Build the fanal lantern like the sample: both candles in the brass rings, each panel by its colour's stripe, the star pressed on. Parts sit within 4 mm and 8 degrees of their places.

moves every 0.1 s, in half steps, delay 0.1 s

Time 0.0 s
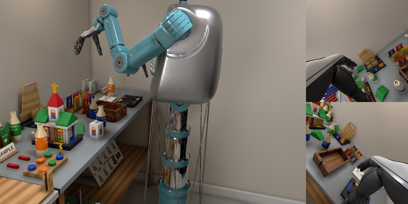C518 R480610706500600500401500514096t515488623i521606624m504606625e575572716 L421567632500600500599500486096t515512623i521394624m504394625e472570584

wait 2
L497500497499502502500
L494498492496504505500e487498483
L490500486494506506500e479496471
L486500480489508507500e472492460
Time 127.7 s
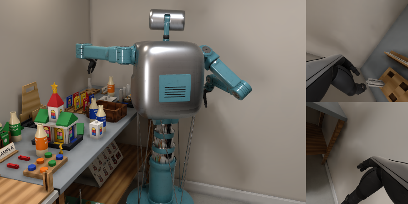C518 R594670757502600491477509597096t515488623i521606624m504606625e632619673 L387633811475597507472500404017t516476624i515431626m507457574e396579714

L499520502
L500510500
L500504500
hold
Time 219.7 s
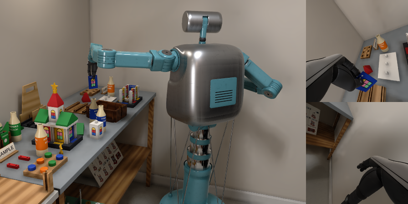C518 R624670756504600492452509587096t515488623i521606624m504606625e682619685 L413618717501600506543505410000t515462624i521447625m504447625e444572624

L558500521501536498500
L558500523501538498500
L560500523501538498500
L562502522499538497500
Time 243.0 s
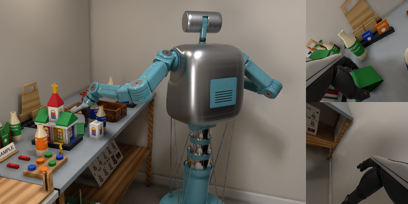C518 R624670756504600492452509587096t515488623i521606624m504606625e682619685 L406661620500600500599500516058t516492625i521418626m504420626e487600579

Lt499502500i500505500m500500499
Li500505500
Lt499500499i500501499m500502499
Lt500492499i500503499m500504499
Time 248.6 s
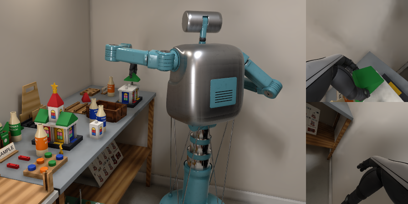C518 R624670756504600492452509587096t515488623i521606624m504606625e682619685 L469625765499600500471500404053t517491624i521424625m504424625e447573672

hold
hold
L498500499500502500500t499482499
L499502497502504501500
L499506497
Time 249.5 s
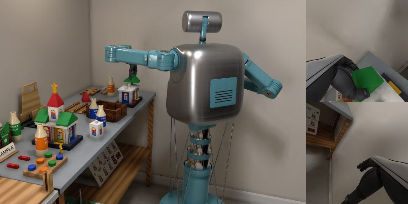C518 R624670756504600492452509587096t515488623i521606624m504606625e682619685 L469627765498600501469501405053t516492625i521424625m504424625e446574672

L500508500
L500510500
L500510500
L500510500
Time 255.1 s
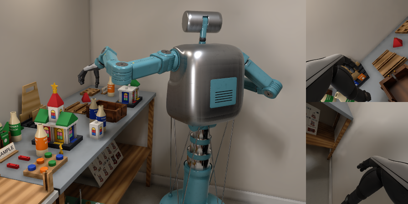C518 R624670756504600492452509587096t515488623i521606624m504606625e682619685 L413617665488599504594512469073t516497625i521410626m504410625e468582587

L497510490e506508494
L499504497e503504499
hold
hold
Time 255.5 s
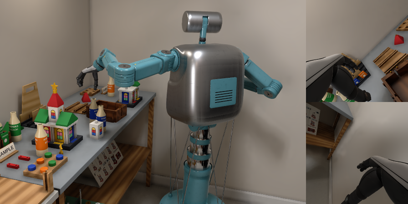C518 R624670756504600492452509587096t515488623i521606624m504606625e682619685 L412619663488599504594512469073t516497625i521410626m504410626e469584586

hold
B500503500
B499510500
B498520500
B497530500
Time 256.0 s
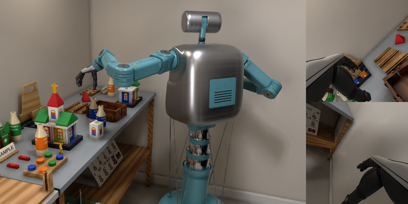C518 R621670755504600492452509587096t515488623i521606624m504606625e680619684 L410619662488599504594513469073t516497625i521410626m504410625e468584585

B495540500
B494548500
B494554500
B493559500
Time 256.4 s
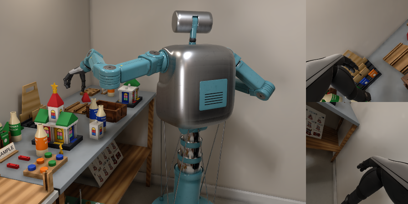C518 R603670742504600492452509587096t515488623i521606624m504606625e661619671 L392619648488599504594512469073t516497625i521410626m504410626e448584571

B492562501
B492564501
B493564500
B493563500
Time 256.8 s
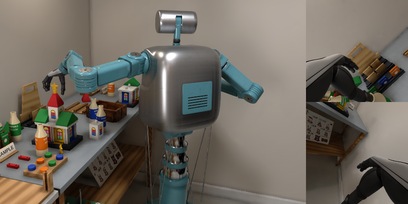C518 R582670727504600492452509587096t515488623i521606624m504606625e644619658 L371619633488599504594512469073t516497625i521410626m504410625e431584558

B493559500
B494554500
B494548500
B495540501
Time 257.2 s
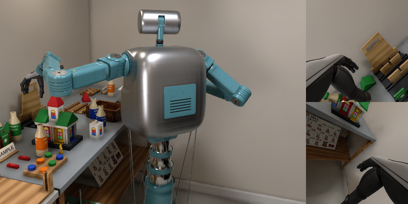C518 R561670712504600492452509587096t515488623i521606624m504606625e622619643 L350619618488599504594512469073t516497625i521410626m504410625e409584543

B496532501
B498522500
B499512499
hold
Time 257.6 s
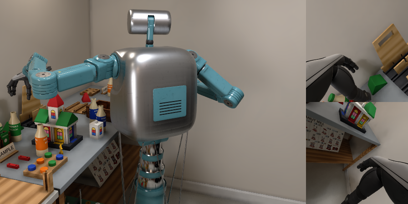C518 R550670704504600492452509587096t515488623i521606624m504606625e609619634 L339619610488599504594512469073t516497625i521410626m504410626e397584534

hold
hold
hold
hold
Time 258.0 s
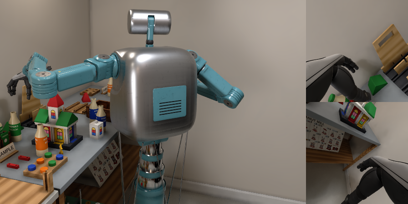C518 R550670704504600492452509587096t515488623i521606624m504606625e609619634 L339619611488599504594512469073t516497625i521410626m504410625e396584534

L490500503
L479504505
L461518507
L450532510
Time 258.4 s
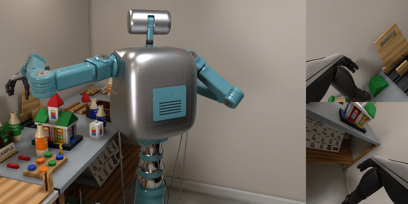C518 R550670704504600492452509587096t515488623i521606624m504606625e609619633 L335621611488599504594512469073t516497625i521410626m504410625e394583535

L449556511
L458576510
Re500500500 L470588506e483502517
L482588504e485504518
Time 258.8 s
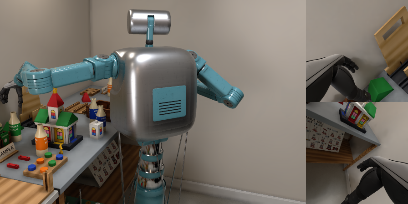C518 R550670704504600492452509587096t515488623i521606624m504606625e609619633 L326633613489599503594512469073t516497625i521410626m504410625e390582539

L491576501e489502513
L496560501e489500513
L498542499e492502510
L500530500
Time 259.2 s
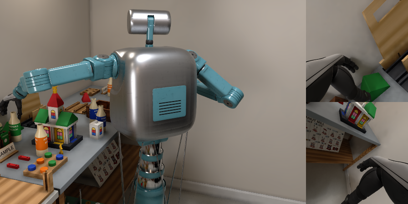C518 R550670704504600492452509587096t515488623i521606624m504606625e609619633 L324649614488599504594512469073t516497625i521410626m504410625e387582543

L500520500
L500512500
L500506500
hold
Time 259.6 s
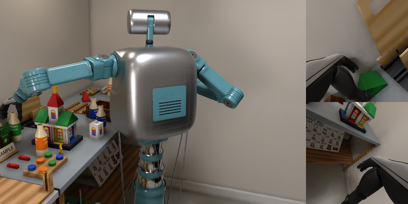C518 R550670704504600492452509587096t515488623i521606624m504606625e609619633 L324652614488599504594512469073t516497625i521410626m504410626e386582543

hold
hold
hold
L502500501
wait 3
L501510498
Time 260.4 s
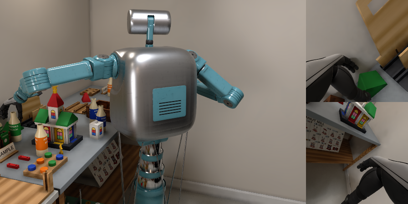C518 R550670704504600492452509587096t515488623i521606624m504606625e609619633 L324652614488599504594512469073t516497625i521410626m504410625e386582543

L501522498
L500532500
L500536500
L500530500
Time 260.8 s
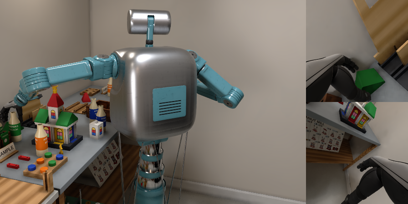C518 R550670704504600492452509587096t515488623i521606624m504606625e609619633 L324658614488599504594512469073t516497625i521410626m504410626e384582545

L500520500
hold
hold
L500500500
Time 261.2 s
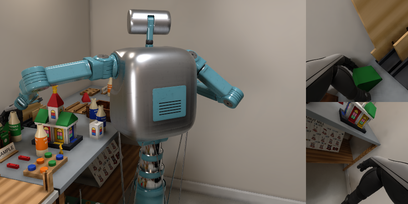C518 R550670704504600492452509587096t515488623i521606624m504606625e609619633 L324661614488599504594512469072t516497625i521410626m504410626e383582546

hold
Lt499498500i500501500m500503500
Lt499496500i500503500m500505500
hold
Lt500496500i500503500m500505500
Lt500496500i500504500m500505500
Lm500505500
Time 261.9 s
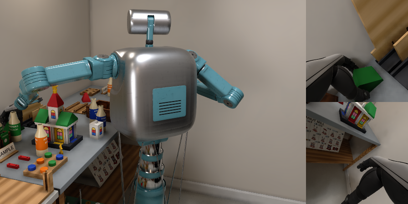C518 R550670704504600492452509587096t515488623i521606624m504606625e609619633 L324661614488599504594512469064t515493625i521413626m504415626e383582546

Lt500496500i500504500m500505500
Lt500496500i500504500m500505500
Lt500501500i500504500m500501500
Li500504500
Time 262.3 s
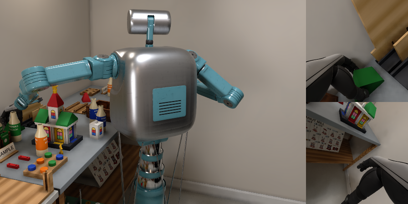C518 R550670704504600492452509587096t515488623i521606624m504606625e609619633 L324661614488599504594512469057t515490625i521418626m504420626e383582546

Li500505500
Li500505500
Lt500497500i500501500m500502500
Lt501489499i500504499m500504499
Lt501483499i500507499m500506499
Lt501483499i500509499
Lt501483498i500511498m500507498
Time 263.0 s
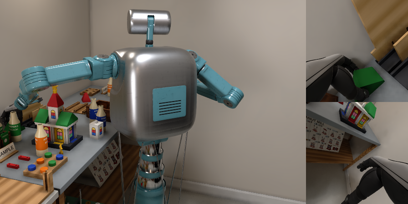C518 R550670704504600492452509587096t515488623i521606624m504606625e609619633 L324661614488599504594512469054t515490624i521421625m504421625e383582546

L500494500i500512498
L500488500
L500482500i500510499
L502482501
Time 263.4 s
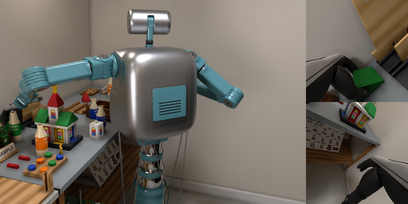C518 R550670704504600492452509587096t515488623i521606624m504606625e609619633 L324659614488599504594512469053t515490624i521422625m504422625e384582546

L500488500
hold
hold
hold
L502486501
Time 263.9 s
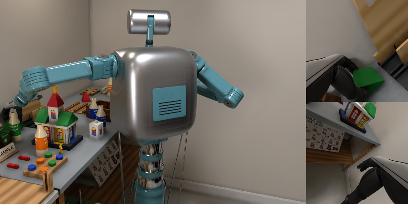C518 R550670704504600492452509587096t515488623i521606624m504606625e609619633 L324657614488599504594512469053t516490624i521422625m504422625e385582545

L502468501500502500500
L500442500500504500500
L500418500501506498500
L500400500501510498500
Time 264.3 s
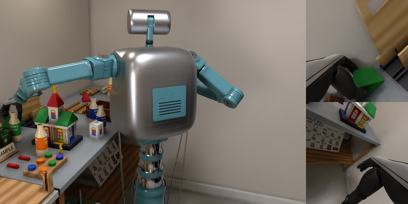C518 R550670704504600492452509587096t515488623i521606624m504606625e609619633 L324650614488599504594512468053t516490624i521422625m504422625e386582543

L501392503500514500500
L504390508500516500500
L508390513500516500500
L515394522500518500500
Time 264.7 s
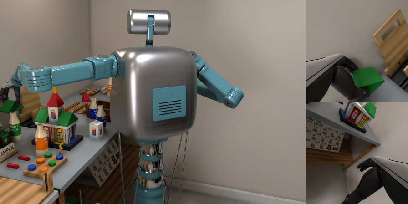C518 R550670704504600492452509587096t515488623i521606624m504606625e609619633 L325628614489599505591512460053t516490624i521422625m504422625e390579539

L521398535500520500500e483502517
L530410551500520500500
L538424565500520500500
L546448578500522500500
